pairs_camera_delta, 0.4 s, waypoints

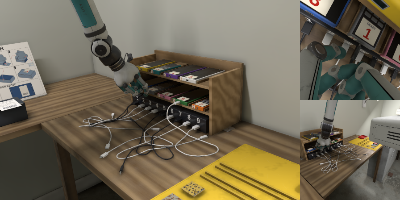R -35 -25 1161, 53 66 53, 33 41 -85, 23, tips 0 -24 146, -21 7 90, 12 16 147, 15 1 114, 9 -7 116. Base. Camera 459, -7 -94 -34

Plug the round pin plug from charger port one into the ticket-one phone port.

position x=+1 y=+4 z=+0 rotation rx=+1.0 ry=-0.5 rz=+1.1 grip=+2 thumb thumb_x=+0 thumb_y=+0 thumb_z=+0 index index_x=+1 index_y=+0 index_z=+3 middle middle_x=+0 middle_y=+0 middle_z=+0 ring ring_x=-3 ring_y=-15 ring_z=-16 little little_x=+7 little_y=+12 little_z=-16 | base forward=+0 left=+0 turn_left=+0.0
